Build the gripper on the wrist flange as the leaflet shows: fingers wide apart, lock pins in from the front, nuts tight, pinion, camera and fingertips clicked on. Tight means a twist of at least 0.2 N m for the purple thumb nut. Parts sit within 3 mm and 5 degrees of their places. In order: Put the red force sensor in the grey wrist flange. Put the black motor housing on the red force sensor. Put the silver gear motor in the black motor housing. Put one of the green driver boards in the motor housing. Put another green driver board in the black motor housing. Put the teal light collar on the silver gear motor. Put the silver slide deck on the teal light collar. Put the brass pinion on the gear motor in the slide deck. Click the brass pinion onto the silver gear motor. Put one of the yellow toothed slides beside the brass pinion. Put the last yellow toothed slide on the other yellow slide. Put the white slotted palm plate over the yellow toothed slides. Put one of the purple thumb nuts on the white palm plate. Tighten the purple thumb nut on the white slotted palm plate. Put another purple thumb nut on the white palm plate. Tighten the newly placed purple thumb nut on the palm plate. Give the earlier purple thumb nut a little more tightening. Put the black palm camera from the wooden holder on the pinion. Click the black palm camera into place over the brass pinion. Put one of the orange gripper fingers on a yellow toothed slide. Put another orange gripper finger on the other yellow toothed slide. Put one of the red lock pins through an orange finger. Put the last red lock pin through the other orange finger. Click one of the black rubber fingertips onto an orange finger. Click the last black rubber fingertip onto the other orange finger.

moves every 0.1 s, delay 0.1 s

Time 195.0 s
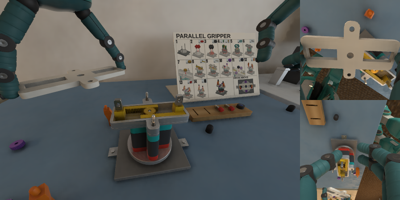C531 R554511299470595494523501403024t500479645i512520647m488520647e634457260 L475518299501600499574500567126t500582641i512419642m488419642e406472274 E491530

L529500499500518500500
L529503498500518500500t500492504i500507504m500506503
L529505498500517499500
L528506499500518499500
L527507499501518500500
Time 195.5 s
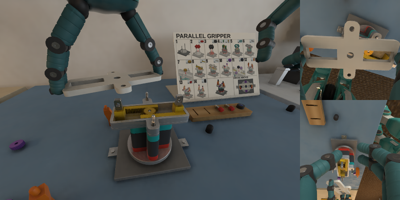C531 R554511299470595494523501403024t500479645i512520647m488520647e634457260 L491520298501600499592500538126t500582641i512419643m488419643e419473280 E491530

L525508499501516500500
L522508499500514499500
L516507499500511499500
L511506499500508500500
L506503499
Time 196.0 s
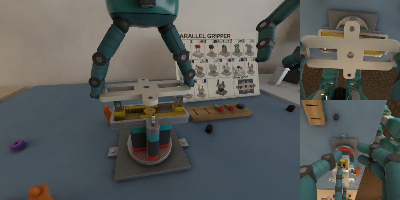C531 R554511299469595494523501403024t500479645i512520647m488520647e634457260 L501524297501600499599499515126t500582641i512419643m488419643e429475283 E491530

L502500500500501500500
hold
L500500500
L500501500
L500504500501500500500
L500507500502500500500
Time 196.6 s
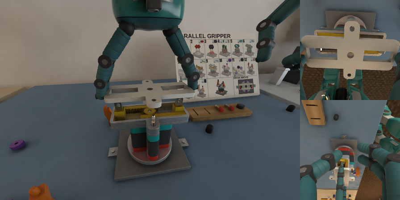C531 R554511299469595494523501403024t500479645i512520647m488520647e634457260 L502525297501600500599499514126t500582641i512419643m488419643e429475283 E491530

L499509500502500500500
L499510500502500500500
L500511500
L501511500
L500510500i500506502
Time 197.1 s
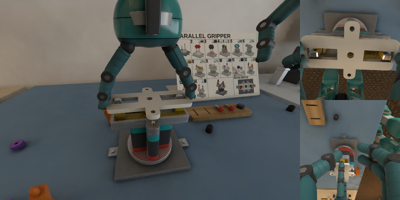C531 R554511299469595494523501403024t500479645i512520647m488520647e634457260 L502530297501600502599499514126t500582641i512419643m488419643e429478283 E491530

L500508500
L500506500
L500504500
hold
hold
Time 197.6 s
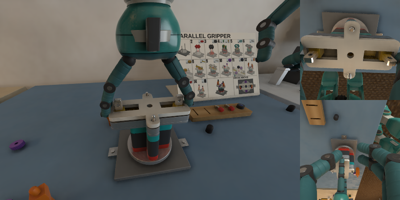C531 R554511299469595494523501403024t500479645i512520647m488520647e634457260 L502533297501600502599499514126t500582641i512419643m488419643e429480283 E491530

hold
L500501500499500500500
L500503500498500500500
L500502500498500500500
hold
L500500500
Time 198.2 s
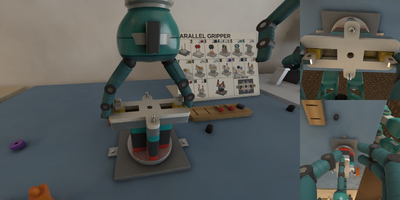C531 R554511299469595494523501403024t500479645i512520647m488520647e634457260 L502534297501600500599499514126t500582641i512419643m488419643e429480283 E491530

hold
Lt500493503i500505502m500504502
Lt500498501i500501501m500501501
Lt500501500i500499500m500499500
Lt500502499i500498499m500498499
Lt500503498i500497498m500497498
Lt500504497i500496497m500496497
Lt500506496i500495496m500495496
Lt500504497
hold
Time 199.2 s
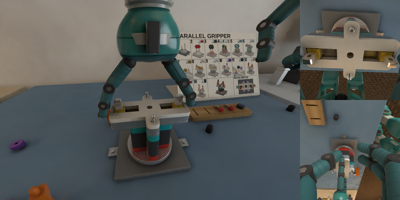C531 R554511299469595494523501403024t500479645i512520647m488520647e634457260 L502534297501600500599499514126t500589638i512414639m488413639e429480283 E491530

hold
hold
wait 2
L500495500
L500490500
L500483500
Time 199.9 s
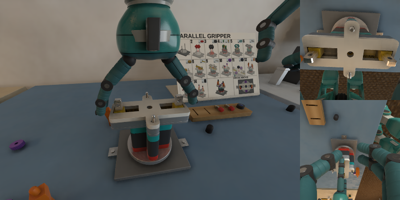C531 R554511299469595494523501403024t500479645i512520647m488520647e634457260 L502532297501600500599499514126t500590636i512412638m488412638e429479283 E491530

L500479500
L500477500
L500479500
L500487500
L500496500
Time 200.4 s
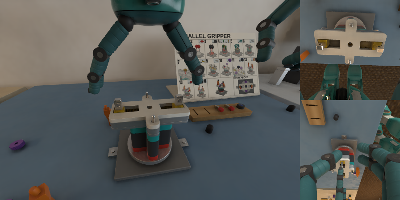C531 R554511299469595494523501403024t500479645i512520647m488520647e634457260 L502522297501600500599499514126t500590636i512412638m488412638e429473283 E491530

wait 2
Lt500499500
Lt500496503i500504503m500504503
Lt500491506i500509506m500509506
Lt500488508i500512508m500512508
Lt500489506i500511506m500511506
Li500507504m500507504
